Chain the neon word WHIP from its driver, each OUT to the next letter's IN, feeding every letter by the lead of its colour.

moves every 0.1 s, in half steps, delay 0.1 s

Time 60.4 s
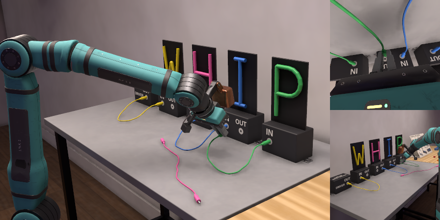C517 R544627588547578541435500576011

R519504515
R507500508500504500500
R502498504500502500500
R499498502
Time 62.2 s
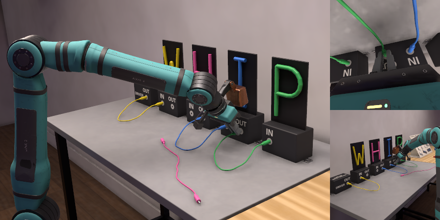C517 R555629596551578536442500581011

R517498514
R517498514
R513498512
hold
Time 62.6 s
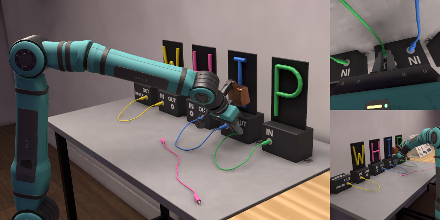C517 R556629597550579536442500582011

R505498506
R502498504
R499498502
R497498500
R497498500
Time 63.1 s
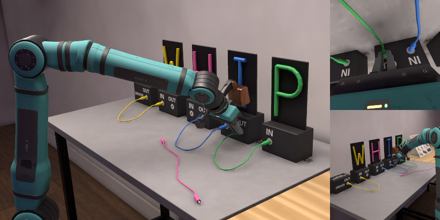C517 R556629597550579536442500582011

hold
hold
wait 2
R496498502500500500516
hold
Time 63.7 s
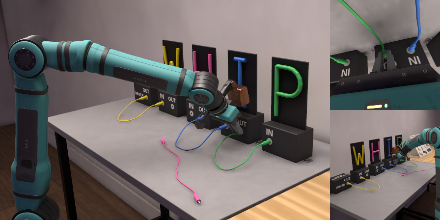C517 R556629597551578536442500582011

hold
R497496500
R488486496500496500504
R469466488500490500500
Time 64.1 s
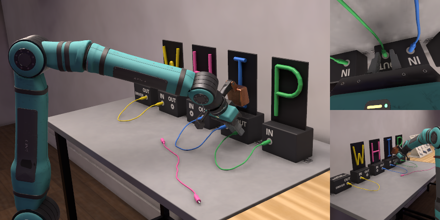C517 R556629597551578536442500582027

R440450484500482500500
R408444487500470500500
R384454499500462500500
R369468510500456500500
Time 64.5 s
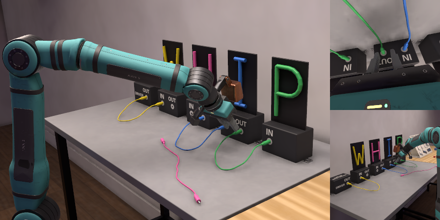C517 R549623595548578540436500577031

R362484518500452500500
R358496524500452500500
R357506524500450500500
R357514526501450502500
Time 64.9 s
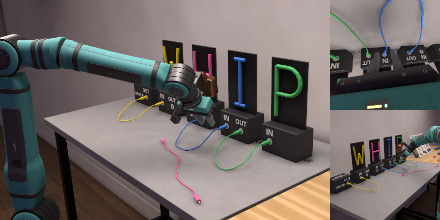C517 R528620596537578551419501558031

R358520524499450503500
R361528523499452503500
R378530521499456503500
R402530516501464502500
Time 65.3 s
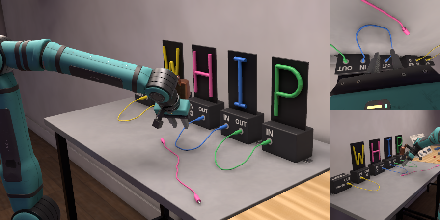C517 R505623600522578558406501534031

R430524510501474502500
R456516506500484502500
R476508503
hold
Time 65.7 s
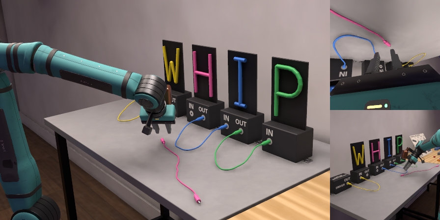C517 R492627603511578561402500518031

hold
hold
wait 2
R500512512500498498500
R500528524500496498500
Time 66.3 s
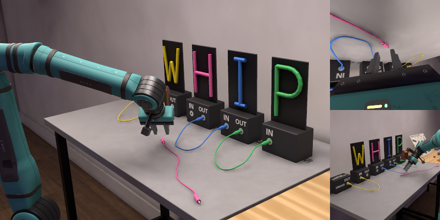C517 R491627603510578562401500517031

R502544534500494500500
R501548534500494500500
R500542526
R498534516
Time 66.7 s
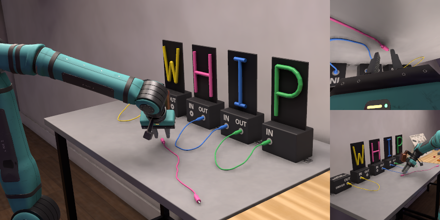C517 R491632606509578562401500514031

R499520510
hold
hold
R498500500500500500470
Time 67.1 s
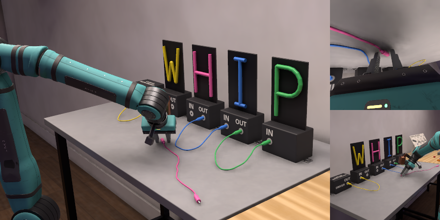C517 R492638609508578562401500513030

hold
hold
hold
hold
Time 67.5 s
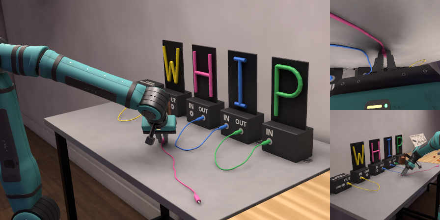C517 R492638609508578562401500513011

hold
R497476504500504500500
R496454513500510500500
R493436537500520498500
R490436566500528498500
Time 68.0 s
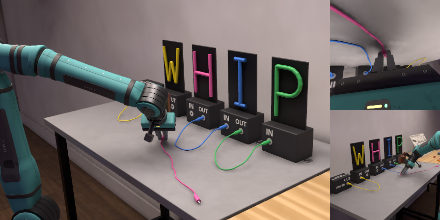C517 R492636610509578562401500515011

R485448596500536498500
R479460619500540500500
R478470631502544499500
R476478635502544499500
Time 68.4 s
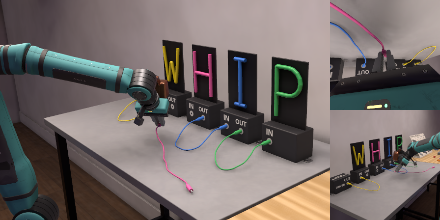C517 R489626625522579557406500535011

R476486633503544497500
R476492629503542496500
R478498627503542498500
R482502626502540499500
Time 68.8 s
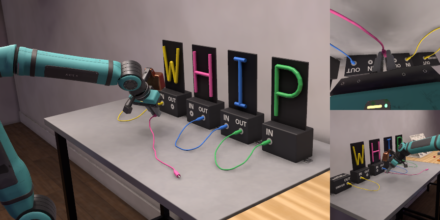C517 R486625647536579551418501557011

R494508624502542499500
R512516618502542499500
R528518597501538499500
R534518571501530499500
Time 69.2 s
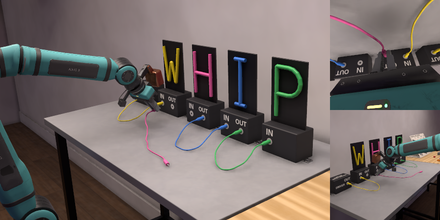C517 R485626664545579542431501573011

R532512543501520498500
R521506522503512500500
R511502508
hold
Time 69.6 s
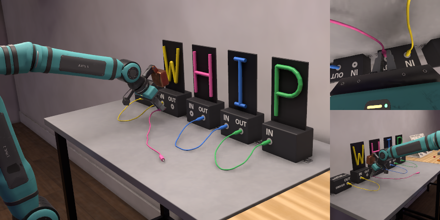C517 R491629673551578536442500582011

hold
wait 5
R500498497
hold
hold
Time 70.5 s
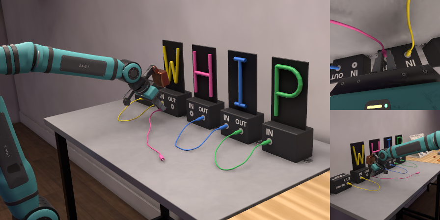C517 R491629674551578536443500582011

hold
hold
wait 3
R511498508497502500500
R525498517
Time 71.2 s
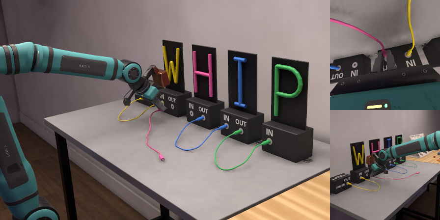C517 R492629673551578536443500582011

R530498521
R522498518499500502500
R514496512
R510496510
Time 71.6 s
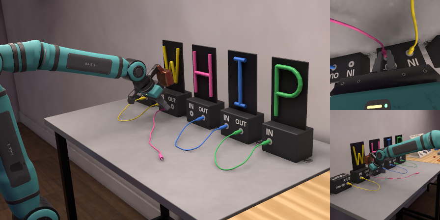C517 R496629676551579534443501582011

R513496509
R513498509
R515498510
R516498511
